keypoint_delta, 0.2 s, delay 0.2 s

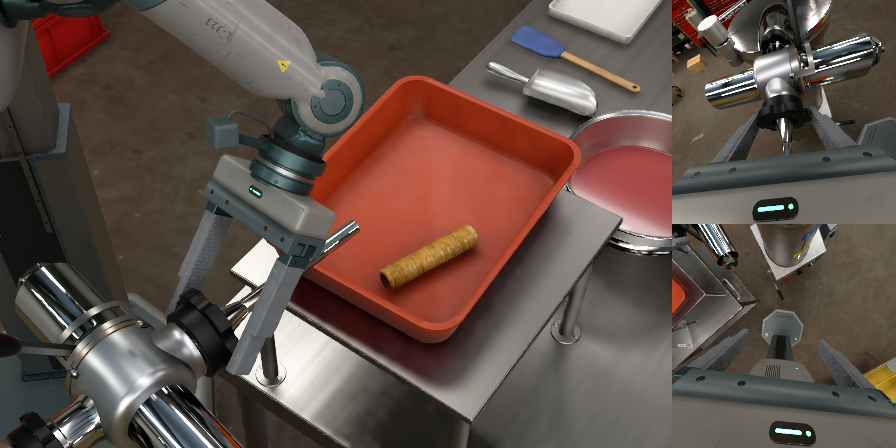R -518 577 724, 0 100 0, -99 0 -11, 128. L -138 797 537, -43 70 -57, -68 17 72, 91. Camera 944, -1 76 65, 100 2 0

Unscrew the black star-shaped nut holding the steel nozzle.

R500500500500500500500500500 L521501477463459540448540556
